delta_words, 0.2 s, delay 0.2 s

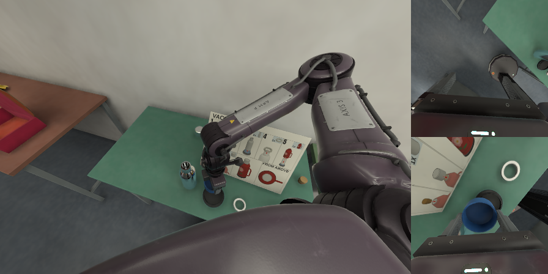R 34 573 206, 0 100 0, 30 -1 -95, 76. L -538 209 50, 0 100 0, 95 0 31, 110. Base. Head -18 52. Camera 679, 0 79 61, 100 0 0

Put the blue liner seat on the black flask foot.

R right 4 down 35 near 31 close 3 L right 0 tipaway 0 B500500500 E501500
